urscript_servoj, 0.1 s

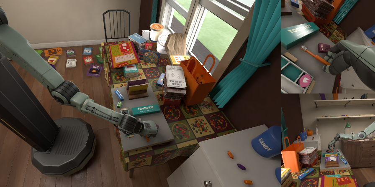R joints 22 38 53 27 -65 -50, 759 -173 834, 0 0 -100, 93 37 0, 19, tips 20 35 149, 31 74 150, 8 72 150, -13 49 80. Torso joints 677. Base. Camera 669 -566 1655, 5 66 -75, 100 2 8
servoj([0.3912, 0.6581, 0.9329, 0.4770, -1.1432, -0.8660])
rq_move(213)
set_thumb([0.020, 0.035, 0.149])
set_index([0.031, 0.074, 0.150])
set_middle([0.008, 0.072, 0.150])
set_ring([-0.013, 0.049, 0.080])
set_torso([0.677])
set_base([0.000, 0.000, 0.0000])

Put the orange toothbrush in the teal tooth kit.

servoj([0.3910, 0.6591, 0.9169, 0.4839, -1.1275, -0.8751])
rq_move(255)
set_thumb([0.019, 0.043, 0.148])
set_index([0.031, 0.069, 0.150])
set_middle([0.008, 0.066, 0.150])
set_ring([-0.013, 0.048, 0.080])
set_base([0.000, 0.000, 0.0001])
